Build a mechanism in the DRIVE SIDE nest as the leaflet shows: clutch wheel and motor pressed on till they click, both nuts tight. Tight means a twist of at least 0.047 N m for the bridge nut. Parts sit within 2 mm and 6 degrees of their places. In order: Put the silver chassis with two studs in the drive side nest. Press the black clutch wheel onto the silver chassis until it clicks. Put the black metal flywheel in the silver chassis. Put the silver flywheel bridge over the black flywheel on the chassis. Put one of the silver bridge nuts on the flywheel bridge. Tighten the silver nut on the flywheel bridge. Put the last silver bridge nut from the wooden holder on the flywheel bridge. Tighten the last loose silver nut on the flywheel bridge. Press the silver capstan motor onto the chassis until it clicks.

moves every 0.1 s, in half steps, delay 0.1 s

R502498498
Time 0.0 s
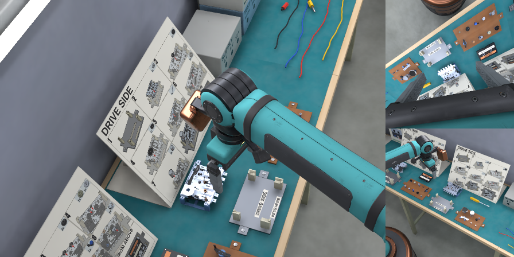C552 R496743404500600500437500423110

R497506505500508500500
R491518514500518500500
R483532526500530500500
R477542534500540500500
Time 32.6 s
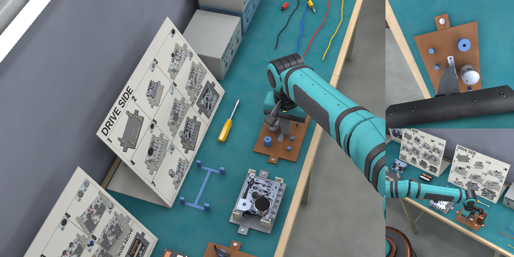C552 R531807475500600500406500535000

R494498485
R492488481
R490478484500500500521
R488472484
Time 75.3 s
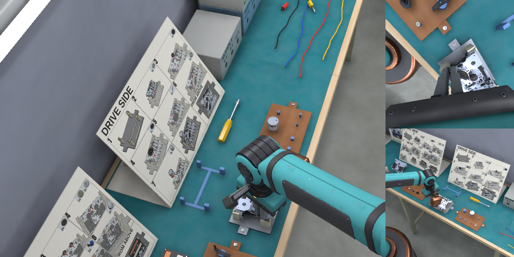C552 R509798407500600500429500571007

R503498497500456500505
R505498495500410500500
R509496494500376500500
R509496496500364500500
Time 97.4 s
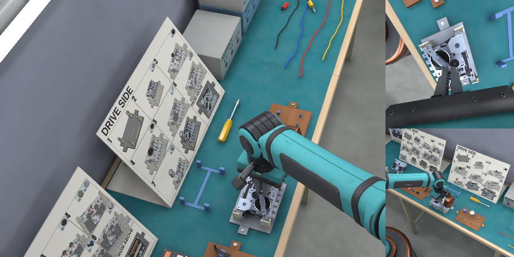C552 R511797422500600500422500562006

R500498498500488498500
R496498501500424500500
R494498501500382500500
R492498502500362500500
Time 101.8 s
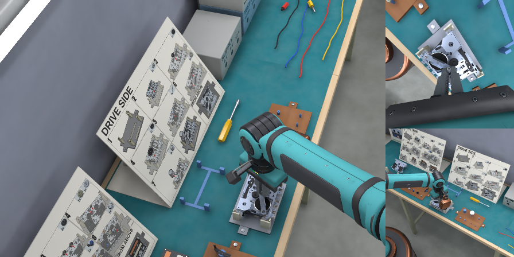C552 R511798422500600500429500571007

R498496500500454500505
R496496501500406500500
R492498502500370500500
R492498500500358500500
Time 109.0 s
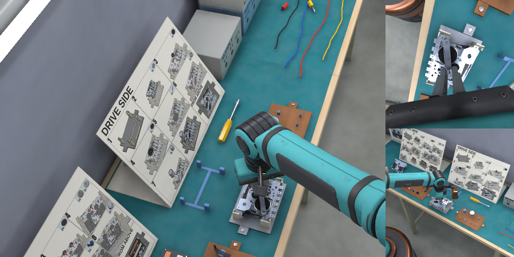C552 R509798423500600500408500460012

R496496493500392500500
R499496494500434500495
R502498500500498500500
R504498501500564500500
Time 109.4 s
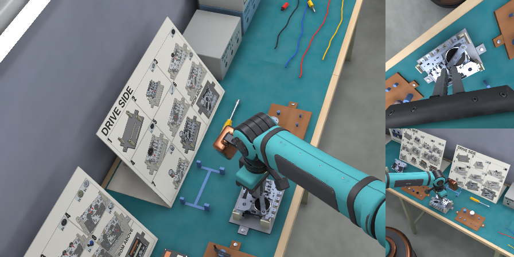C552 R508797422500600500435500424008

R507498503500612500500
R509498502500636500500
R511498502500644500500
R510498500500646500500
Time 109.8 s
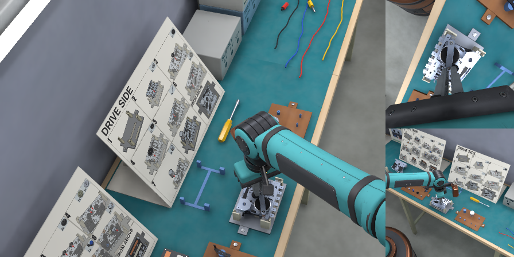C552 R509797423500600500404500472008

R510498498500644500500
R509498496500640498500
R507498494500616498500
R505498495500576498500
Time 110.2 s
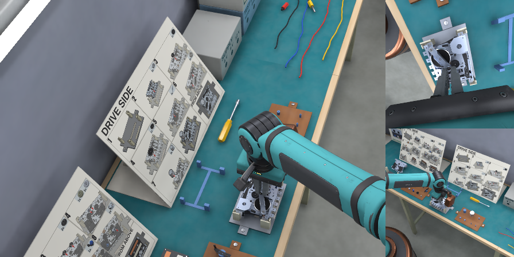C552 R511797422500600500414500551008

R502498498500516500504
R498498500500448500500
R494498501500396500500
R492498502502368500500
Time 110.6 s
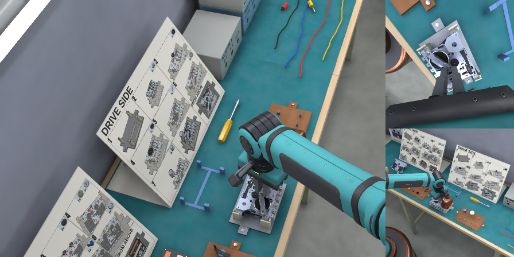C552 R511797423500600500412500547012

R492498500502358500500
R491496498500354500500
R491496496500356500500
R493498495500360502500
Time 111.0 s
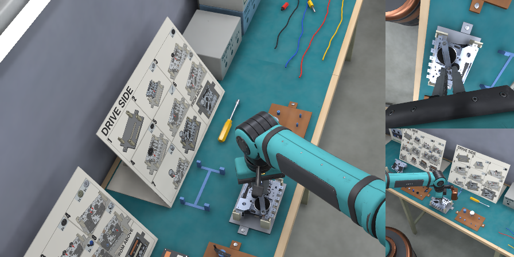C552 R509797423500600500402500478012

R494498493500376502500
R497498495500416502500
R500498498500468500495
R504498501500540500500
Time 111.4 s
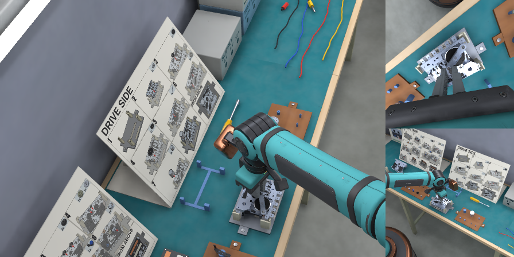C552 R508797422500600500435500424012

R507498503500596500500
R509498502500630500500
R511498502500642500500
R510498500500646500500
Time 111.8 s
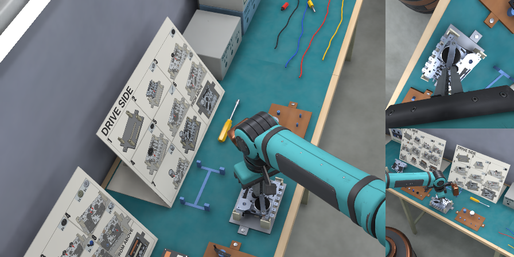C552 R509797423500600500406500465007

R510498498500646500500
R509498496500646500500
R509498494500632498500
R507498494500592498500
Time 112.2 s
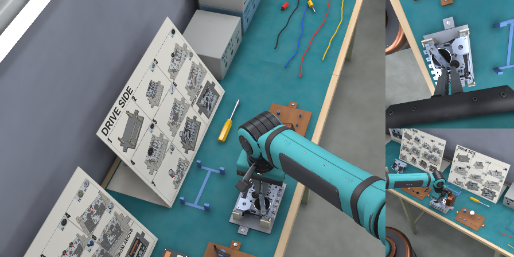C552 R511797423499600500411499545007

hold
hold
hold
hold
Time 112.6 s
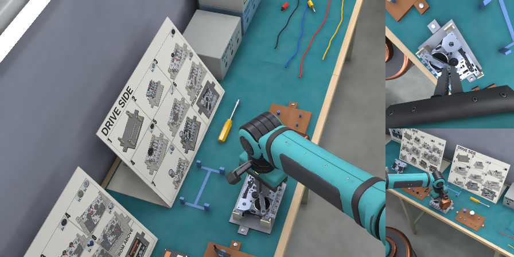C552 R511797422500600500428500570007

R498498500500454500505
R494498501500406500500
R492498502500370500500
R492496502500358500500
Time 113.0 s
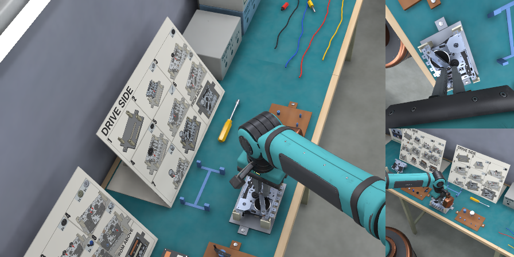C552 R511798423500600500411500546012

R492496500500356502500
R491496498500356502500
R492498494500358502500
R492498494500364502500
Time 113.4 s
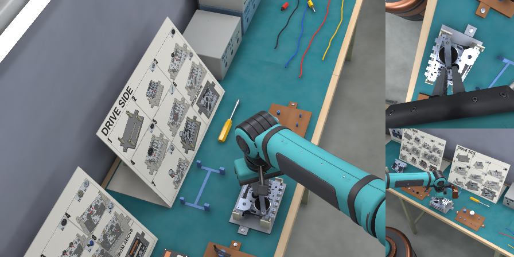C552 R509797423500600500410500457012

R496498493500398502500
R499498496500444502495
R502498500500514500500
R505498503500576500500
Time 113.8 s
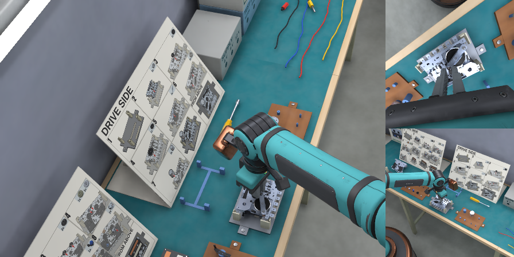C552 R508797422500600500436500423012

R507498503500620500500
R509498502500638500500
R510498500500642498500
R510498498500644498500
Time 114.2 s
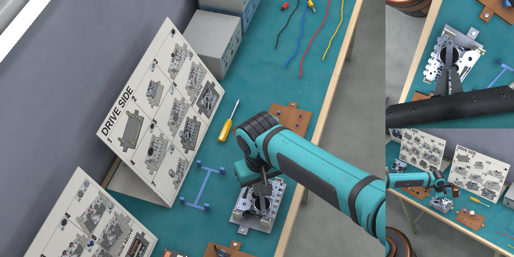C552 R510797423499600500403499477007

R510498498500642498500
R509498496502638498497
R507498494502608498500
R505498495500568500505
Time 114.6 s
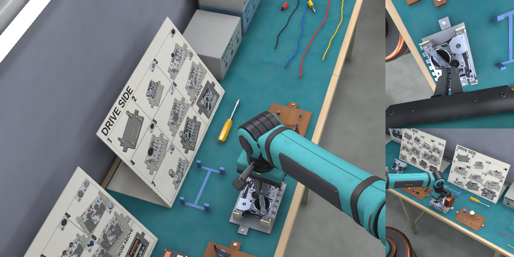C552 R511798422500600500420500560006

R502498498500502500500
R496496501500436500500
R493496504500388500500
R492498502500364500500
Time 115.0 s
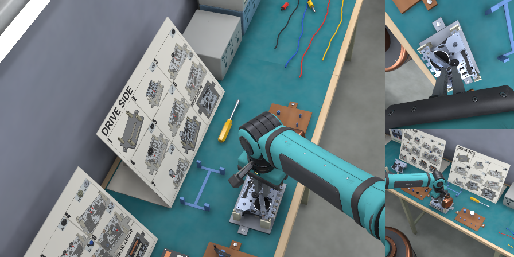C552 R511797422500600500415500552011

R492498500500356500500
R491498496500354502500
R491498496500356502500
R492498494500360502500
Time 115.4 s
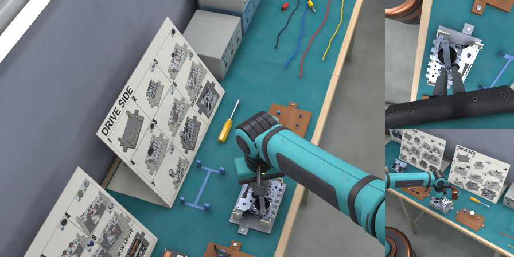C552 R509797423500600500403500474011

R495498495500384502500
R499498494500424500500
R502498498500484500495
R504498501500552500500
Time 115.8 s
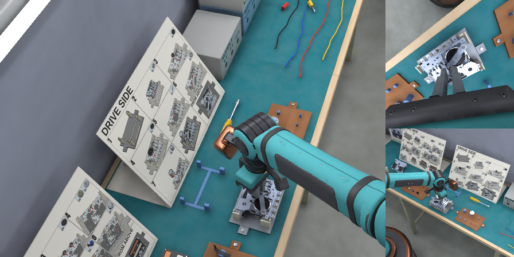C552 R508798422500600500436500423011

R507496503500604500500
R509496504500634500500
R511496502500642500500
R510498500502646500500
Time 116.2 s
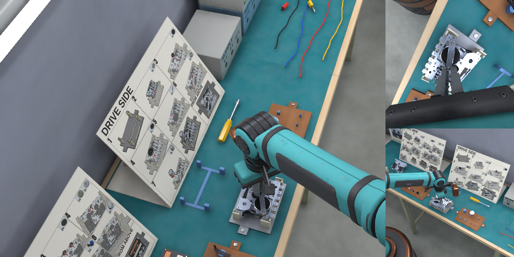C552 R510797423500600499402499478007

R510498498502644498500
R509498496500640498500
R507496494500624498500
R505496495500584500500
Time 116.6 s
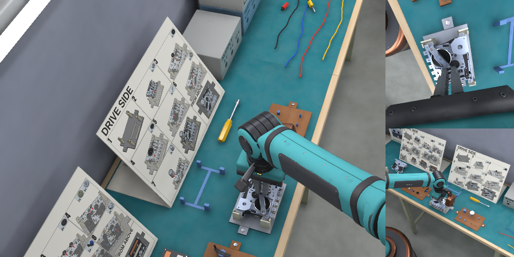C552 R511798423500600500412500547007

R503496497500530500504
R498498500500460500500
R494498501500406500500
R492498502500370500500
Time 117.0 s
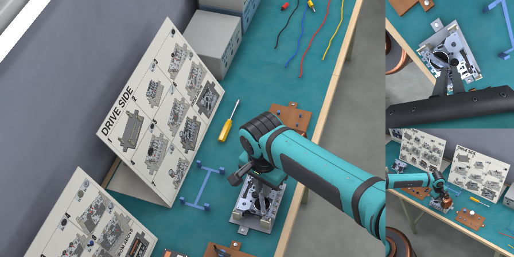C552 R511797422500600500418500557011

R492498500500358500500
R491498498502354500500
R491498496502354502500
R492498494500352502500
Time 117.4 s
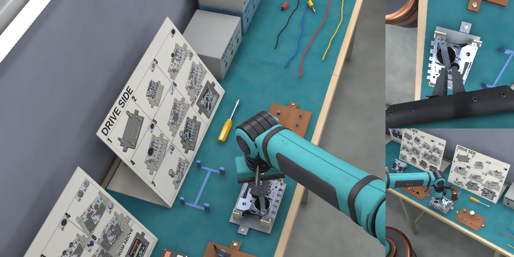C552 R509798423500600500402500482011

R494496493500366502500
R497498495500408500500
hold
hold
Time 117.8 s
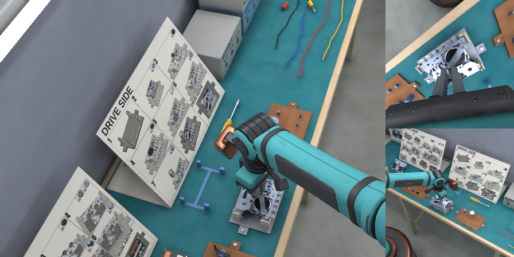C552 R508797422500600500436500424011

hold
hold
R502496502500546500495
R505496503500590500500
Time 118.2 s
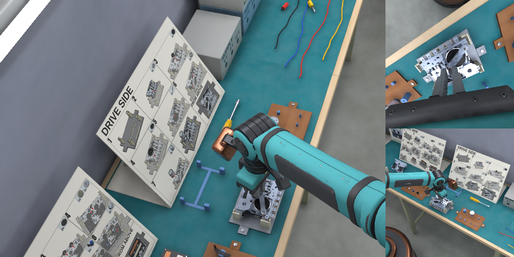C552 R508798422500600500438500422010

R509496502500628500500
R511498502500640500500
R510498500500644500500
R510498498500644500500
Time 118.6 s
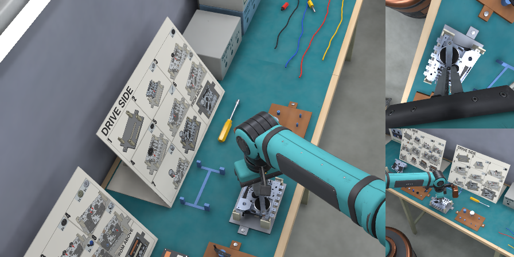C552 R510798423500600500402500479007

R509496496500642500500
R509496494500636498500
R507496494500606498500
R503498497500562498505
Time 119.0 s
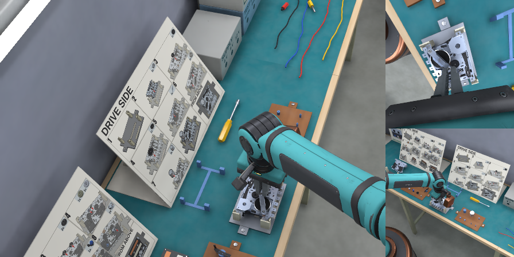C552 R511798422500600500417500555007

R500498500500494500500
R496498501500430500500
R494498501500384500500
R492498502500362500500
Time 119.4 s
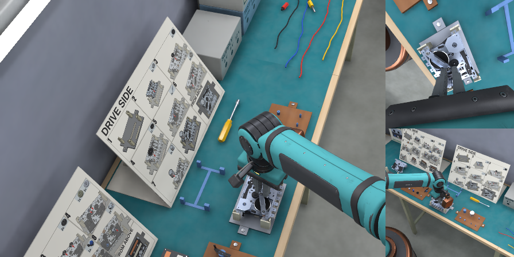C552 R511798422500600500414500551012

R492498500500356502500
R491498498500354502500
R493496495500358502500
R492496494502362502500
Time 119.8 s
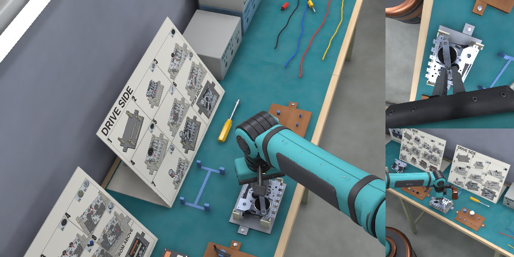C552 R509798423500600500404500472012

R494498493502388502500
R497498495500428500500
R502498498500490500495
R504498501500558500500
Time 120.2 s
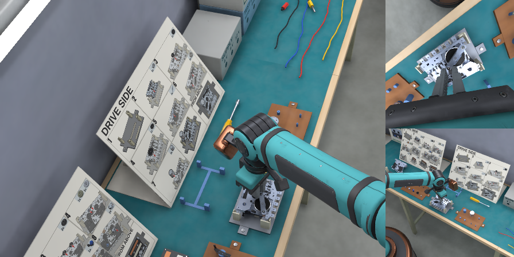C552 R508797422500600500435500424012

R507498503500608500500
R509498502500636500500
R511498502500644500497
R510498500500646500500
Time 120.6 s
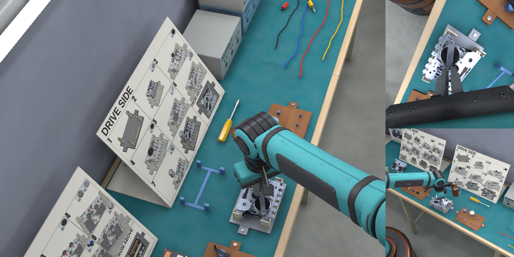C552 R510798423500600500402500481007

R510498498500644500500
R509498496500640500500
R509498494500620498500
R505498495500580498500
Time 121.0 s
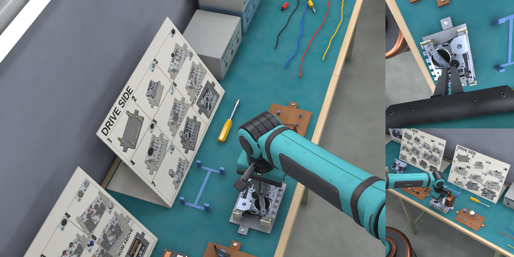C552 R511798422500600500413500550007

R502498498500522498505
R498498500500454500500
R494498501500400500500
R492496502500370500500
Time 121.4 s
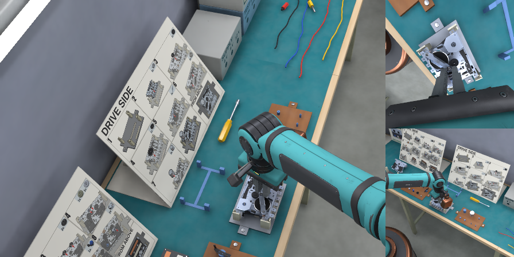C552 R511798422500600500418500557012

R492496500500358500500
R491498498500354502500
R493498495500354502500
R493498495500360502500
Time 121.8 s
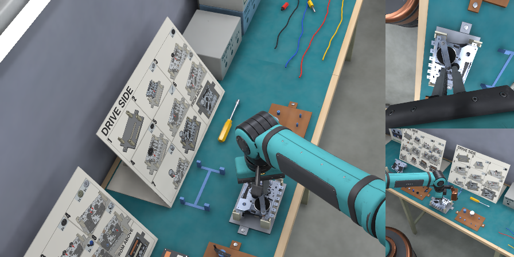C552 R509798423500600500404500470012

R495498495500374502500
R497498495500412502500
R499498496500462500494
R502496500500532500500
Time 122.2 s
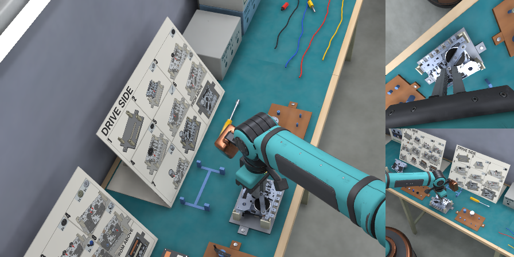C552 R509798422500600500435500424007

R505498503500590500500
R509496502500628500500
R511498502500642500500
R510498500500646500500
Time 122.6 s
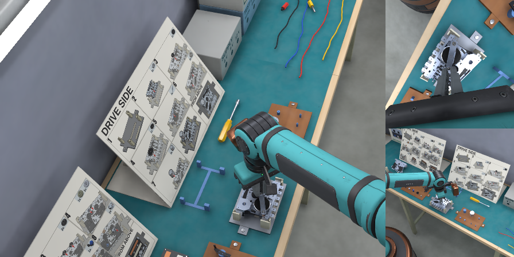C552 R509798423500600500404500473007

R510498498500646498500
R509496496500648498500
R509496494500636498500
R507496494500596498500
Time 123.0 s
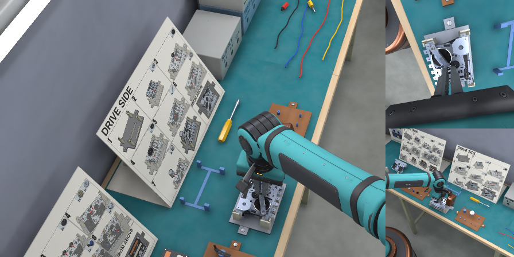C552 R511798422500600500410500545007

hold
R502498498500518500500
hold
hold
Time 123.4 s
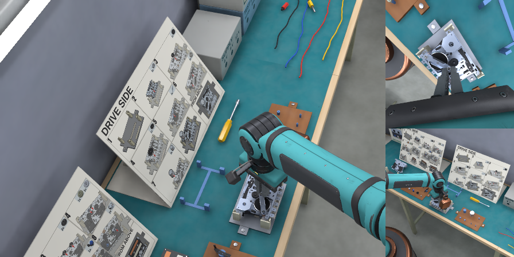C552 R511798422500600500429500570007

R500496500500492500505
R498496500500454500500
R495498503502408500500
R492498502502374500500
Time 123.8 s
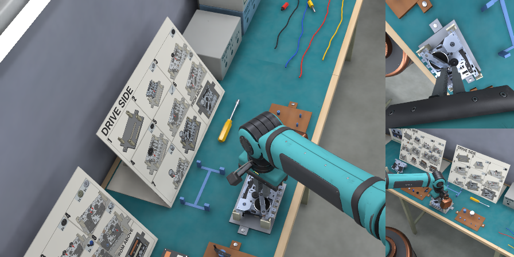C552 R511797422500600500421500561012

R492498500500360500500
R491498498500356500500
R491498498500356502500
R493498495500358502500
